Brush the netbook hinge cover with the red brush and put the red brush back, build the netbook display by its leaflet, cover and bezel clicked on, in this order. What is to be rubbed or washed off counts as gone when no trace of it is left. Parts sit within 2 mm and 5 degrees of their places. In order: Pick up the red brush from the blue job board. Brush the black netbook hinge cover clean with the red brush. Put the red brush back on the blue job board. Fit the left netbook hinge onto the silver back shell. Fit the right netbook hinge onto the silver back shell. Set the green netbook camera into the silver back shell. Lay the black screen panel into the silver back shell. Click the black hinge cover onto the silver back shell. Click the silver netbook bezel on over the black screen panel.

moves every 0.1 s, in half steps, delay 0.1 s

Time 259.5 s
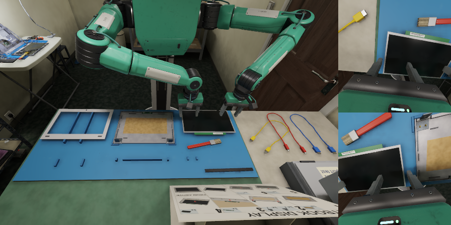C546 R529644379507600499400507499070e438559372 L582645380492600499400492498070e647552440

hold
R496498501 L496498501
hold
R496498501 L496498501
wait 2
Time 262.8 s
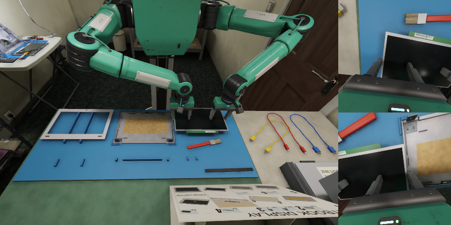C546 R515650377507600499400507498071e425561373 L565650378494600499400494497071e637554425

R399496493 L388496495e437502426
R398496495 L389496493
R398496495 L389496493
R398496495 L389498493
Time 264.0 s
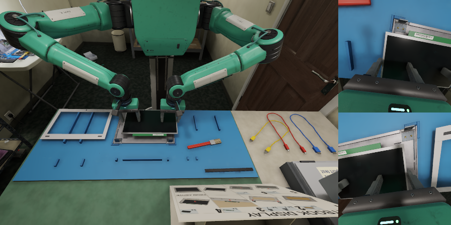C546 R453650372508600500400508499071e369555397 L502651372495600499400495498071e589559391

R479516501 L469516499
R494520501 L485520501
R502512502 L493514503
hold
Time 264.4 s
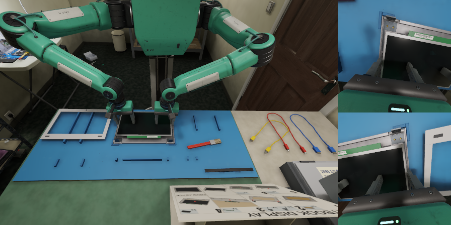C546 R449654372507600500400507499071e366557398 L498655372494600499400494498071e585562390

hold
hold
hold
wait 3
R508502502 L500500502
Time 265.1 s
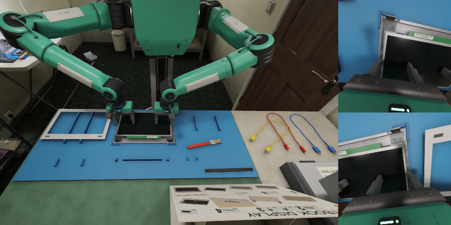C546 R449654372507600500400507499071e366557398 L498655372494600499400494498071e585562390

R510506500 L502506502
R510506500 L502508502
R508504502 L500504502
hold
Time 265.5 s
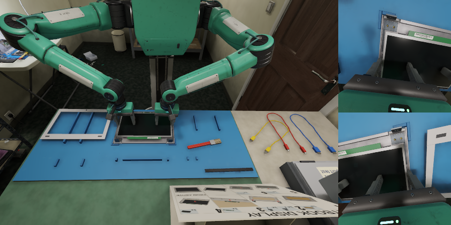C546 R449656372507600500400507499071e367558398 L499656372494600499400494498071e585563390

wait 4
R505498503 L500496502
R502498502 L502496502
R500498502 L505496503
R497496503 L507494504500498502500
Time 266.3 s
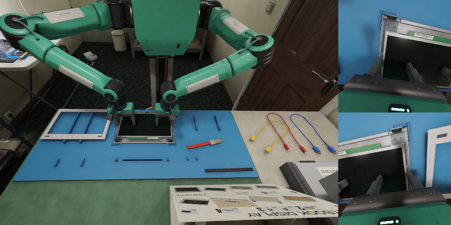C546 R449656372508600500400508498070e367558398 L499657372494600499400494498070e586563390

R495488503 L508488502
R496478501 L506480501
R496472501 L506474501
R498474502 L505474503
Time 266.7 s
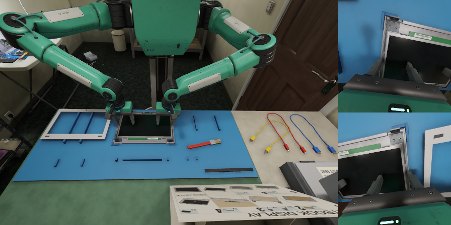C546 R448653372508600500400508498070e365556400 L500654372493600499400493497070e588561391

R502482502 L503482503
R502492502
R502498502
hold
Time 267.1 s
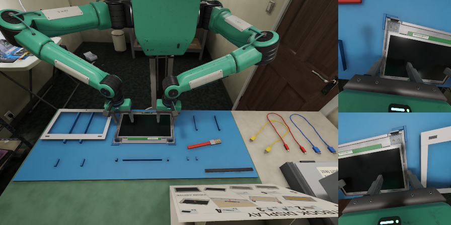C546 R448650372508600500400508498070e364555400 L500651372493600499400493497070e588560391

hold
hold
R503498503 L505498503
R506498501
L506500501
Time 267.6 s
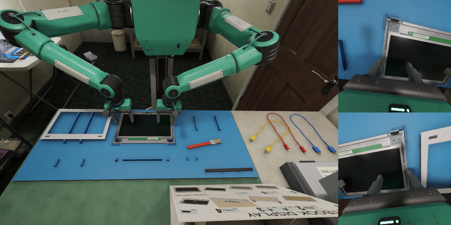C546 R448651372508600500400508498070e365555400 L501651372493600499400493497070e589560391

hold
hold
hold
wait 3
R502484502 L502484502
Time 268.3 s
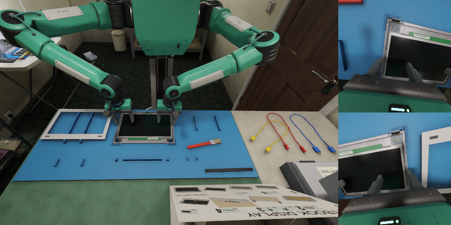C546 R448651372508600500400508499070e365555400 L501651372493600499400493497070e589560391

R499470504500502500500 L504472501
R486462509500512500500 L512466492500492500500
R470466516502526502464e475482527 L522468483500484500460
R452478522503540503500 L533476473500478498460
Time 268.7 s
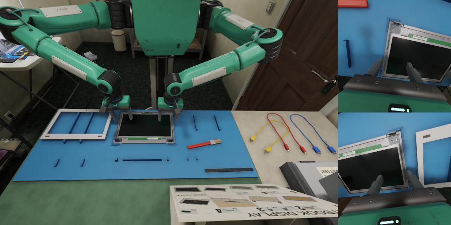C546 R445644373508600499401508508058e361552404 L503645370493600498401493492070e591557392

R439490525503550503500 L543488465502472498460e521492507
R427496531503558503500e448504564 L555496449502460498479
R421500533505564503500 L568500435502450498500
R418502535505566505500 L580504428502444498500e530506513
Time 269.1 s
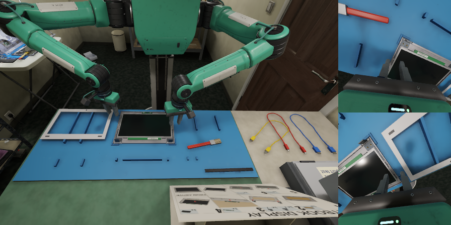C546 R430644379506600500412505548034e350553418 L514644359495600499407495464028e597556394

R419496531503566505500 L586496419502438498500
R420498535503566505500 L590500418503436497500
R420498535503566505500 L590500418501436496500
R419498533501566504500 L588500418501438496500
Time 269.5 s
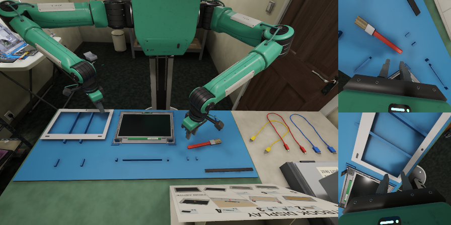C546 R412643386503600500445502583034e340557438 L533644342497600499432497426028e603556397

R419498533501566504500 L588500418500436498500
R425498532501562504500 L588500418500436498500
R434498528501554504500 L588500418498438498500
R452500520500538502500 L581500424498444498500
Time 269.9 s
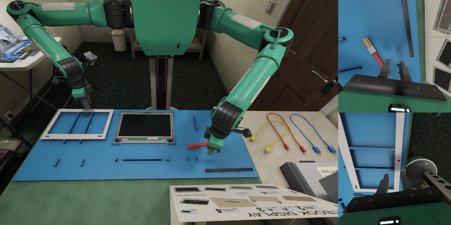C546 R396643392501600500487501599034e335560457 L552644324499600499473499404028e603559397

R471500512500524502500 L570500434498450498500
R488498508500512502500 L550500452498464498500
L531498470498478498500
L515498489498490498500
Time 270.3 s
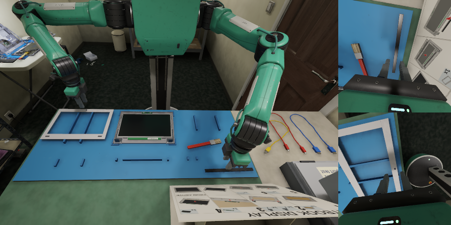C546 R392643394500600499499501600034e334561462 L563645313500600499501499400028e599562395

R502498502
hold
hold
hold
hold
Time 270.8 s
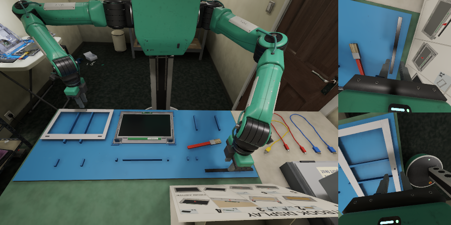C546 R392644394500600499498501600034e334561462 L563645312501600498502498400028e599562395

hold
L503510503500498502500
L507526504
L509546506
L507556504500498500500e481528494
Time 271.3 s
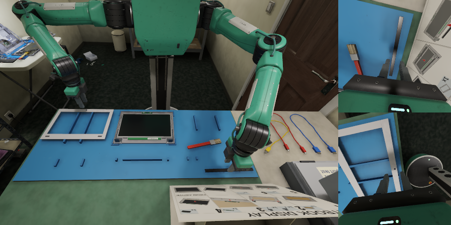C546 R392644394500600499498501600034e334561462 L564650312500600498503498400028e599565395

L505550503e479526493
L502532502e486524497
L501514504e492514498
hold
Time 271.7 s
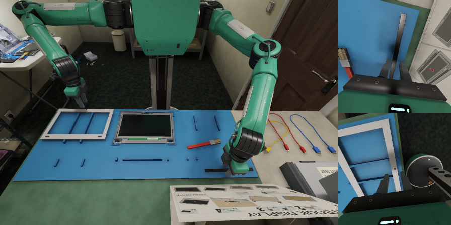C546 R392644393500600499498501600034e334561462 L565658313500600499504499400028e597569395

hold
hold
L502498502500500500472
hold
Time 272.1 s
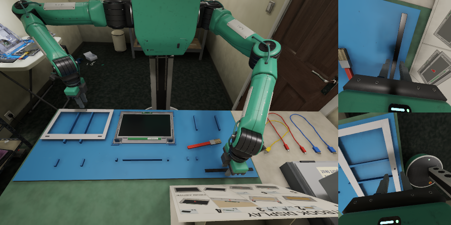C546 R392644394500600499498501600034e334561462 L565658313501600499504499400016e597569395

hold
hold
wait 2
L502484502
L500468502500498502500
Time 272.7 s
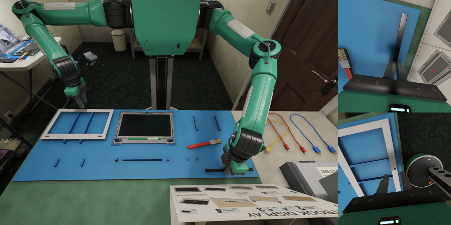C546 R392644393500600499498501600034e334561462 L565657313501600499504499400012e597568395

L493448505500490502500
L483440511500480500500
L463450516500462500500
L448474521502446500500
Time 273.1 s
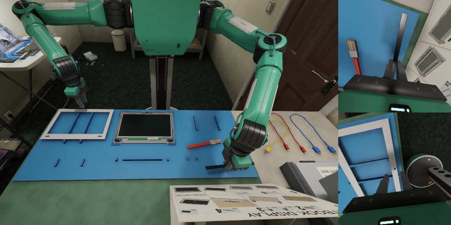C546 R392643394500600499498501600034e334561462 L561647314500600498520498402012e599562395

L439490525502436500500
L437496525500434500500
L439498525500432500500
L439498525500432502500
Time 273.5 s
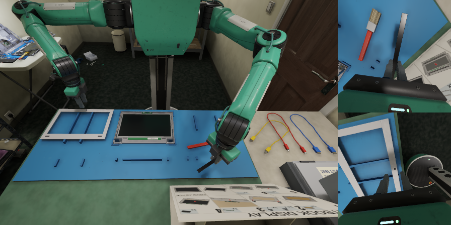C546 R392644393500600499498501600034e334561462 L547646319501600499563499422012e595559393

L437498527500434502500
L437498525500434500500
L437498525500432500500e462488487
L437496525500432502500e462486487
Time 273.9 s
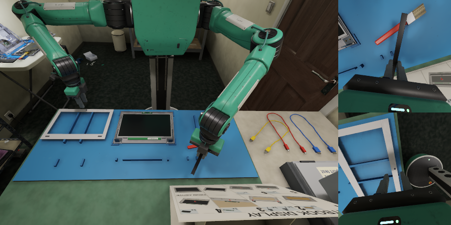C546 R392643394500600499498501600034e334561462 L533646324501600499592499461012e589557391

L439496525500432502500
L439498525502432500500
L437498525500434500500
L437498525500434500500
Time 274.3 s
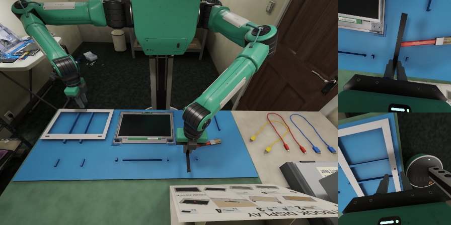C546 R392644394500600499498501600034e334561462 L519645328500600499600500510012e582555389

L439498525500432500500
L439496525500432500500
L439498525500432502500
L437498525500432502500
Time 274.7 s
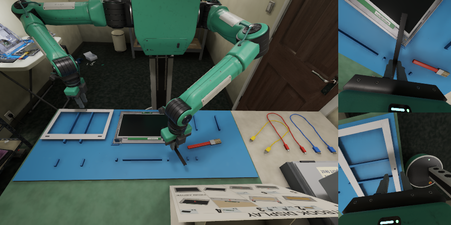C546 R392644394500600499498501600034e334561462 L506645333500600499583501556012e573553388

L437498527500434500500
L437496525500434500500
L439498525500432500500e445492498
L439498525500432500500e443492499
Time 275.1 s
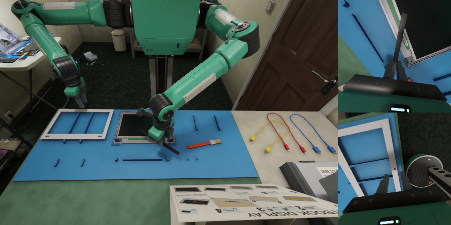C546 R392644394500600499498501600034e334561462 L492645338500600499546501589012e562551387

L439496523500436500500e443498499
L444500522500440502500e449500501
L459516517500454502500
L475532513500468500500
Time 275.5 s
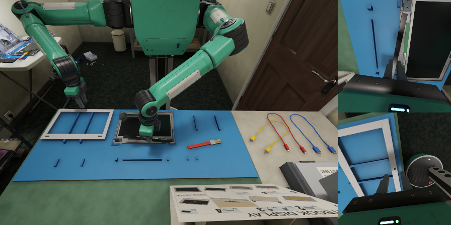C546 R392644394500600499498501600034e334561462 L480647342500600499506501600012e552551387

L486538507500484500500
L497532503500494502500
L502518502
hold
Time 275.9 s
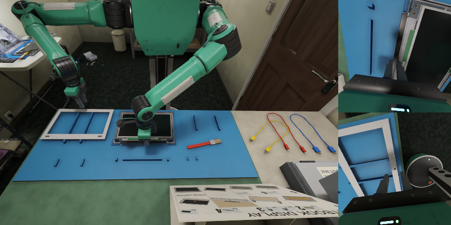C546 R392644393500600499498501600034e334561462 L478654343500600499498501600012e550555387

hold
hold
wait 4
L502502509
L501508515500500498500
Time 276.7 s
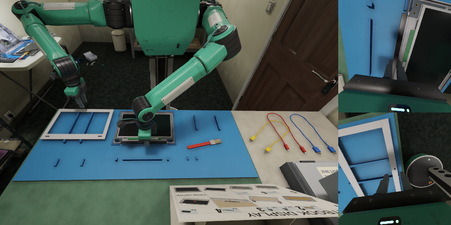C546 R392644394500600499498501600034e334561462 L478654343500600499498501600012e550555387

L501512515
L500512510
L501510504
L502508502
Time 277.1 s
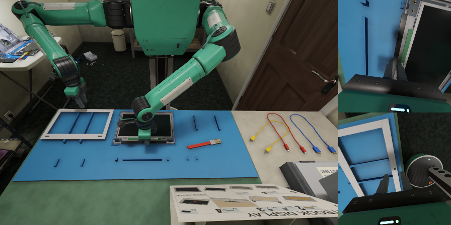C546 R392644394500600499498501600034e334561462 L478656345501600499498501600012e549557387

hold
L503502503
hold
hold
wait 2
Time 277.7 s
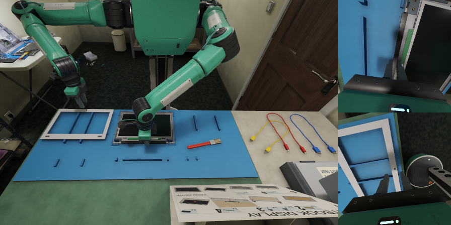C546 R392644394500600499498501600034e334561462 L478657345500600499498501600012e549557387

hold
L503506503
L503512503
L503518503
L503522503
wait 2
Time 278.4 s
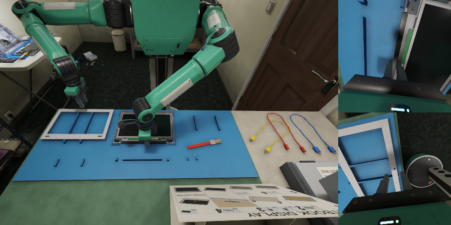C546 R392643394500600499498501600034e334561462 L478657345500600499498501600012e548558387

L503512503
L503506503
L503498503
L503490503
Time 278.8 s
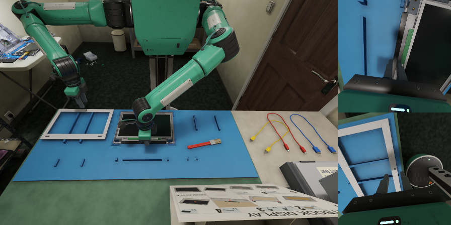C546 R392644393500600499498501600034e334561462 L478657345500600499498501600012e549557387

hold
L502490502
hold
hold
